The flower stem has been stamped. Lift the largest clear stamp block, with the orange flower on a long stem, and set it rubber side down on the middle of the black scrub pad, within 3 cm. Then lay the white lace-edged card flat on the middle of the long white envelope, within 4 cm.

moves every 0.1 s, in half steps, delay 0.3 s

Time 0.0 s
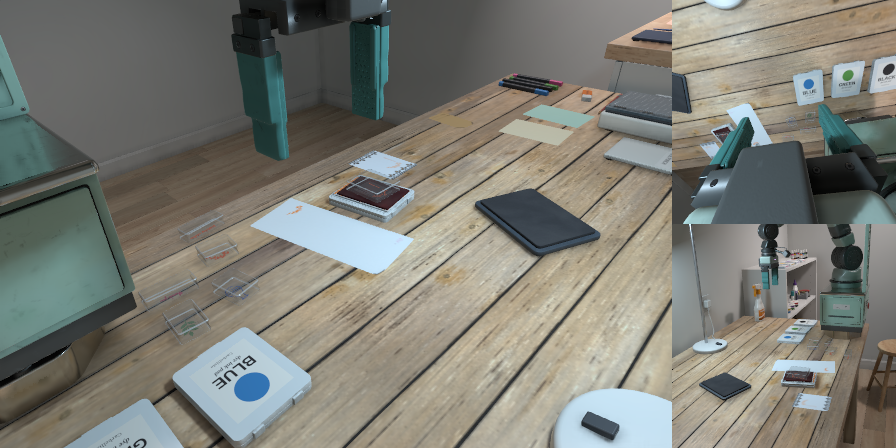C532 R494539344500600500429500429094e430429345

hold
R501506511498500499500
R502514528497500497500
R507524548495500494500
R510532567492500491500
R512540582490500491500
R512544589489500488500
R511544591489500488500
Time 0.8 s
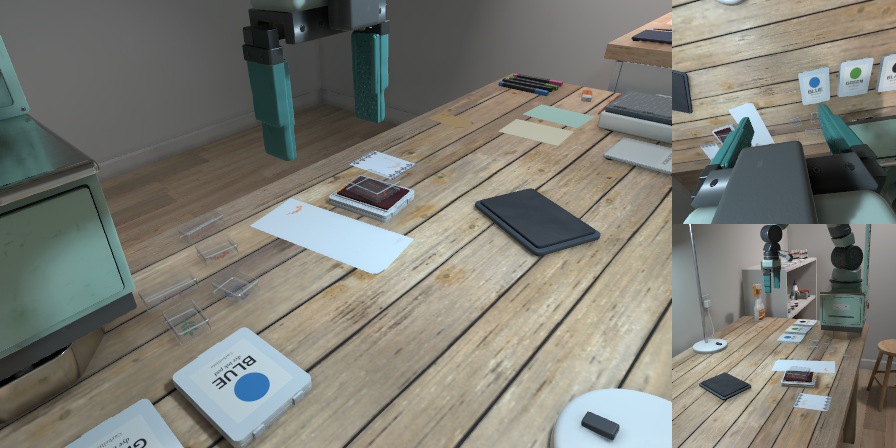C532 R496544354504600496429500429094e433430350

R511544591489500488500
R513544591491500489500
R514544589491500489500
R513544591489500488500
R511544591489500488500
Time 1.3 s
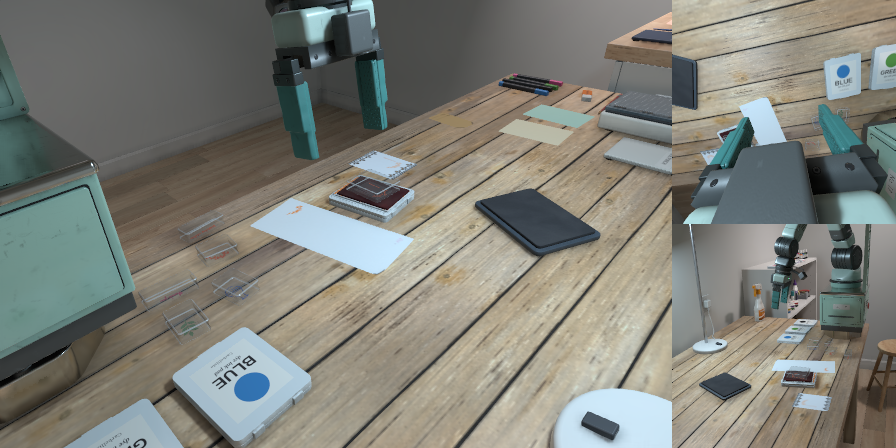C532 R499556378514598486429500429094e440437368

R511544591489500488500
R514542589491500489500
R513544591491500489500
R512544589489500488500e497564576
R511544591489498488500
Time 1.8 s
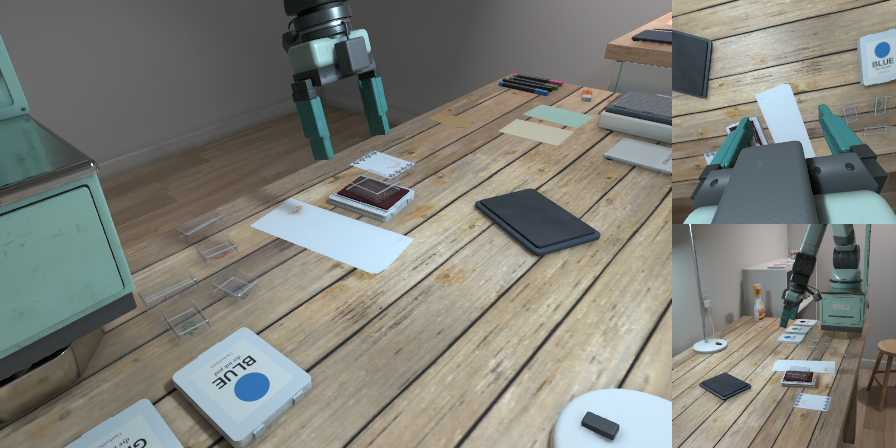C532 R502568403524594476429500429094e442450393

R513544591489498488500
R512542589491500489500
R512538582491500489500
R509532569492500491500
R506524552495500494500
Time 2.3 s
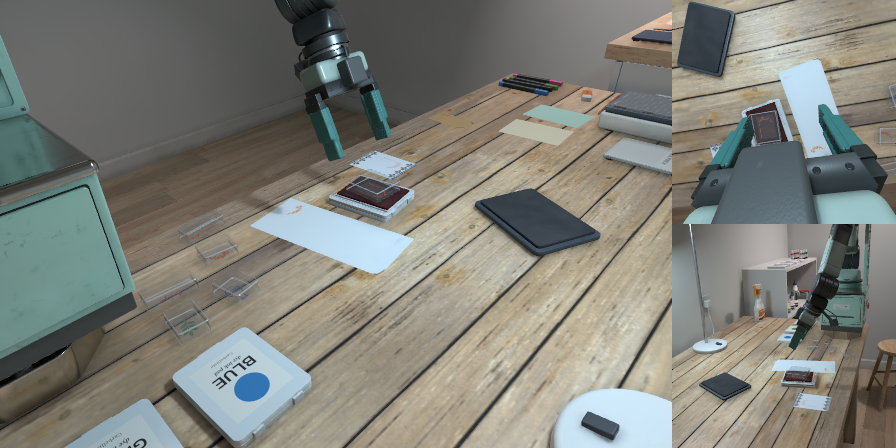C532 R505579427533588466429499429094e440469413

R504514530497500495500
hold
R502502501
hold
hold
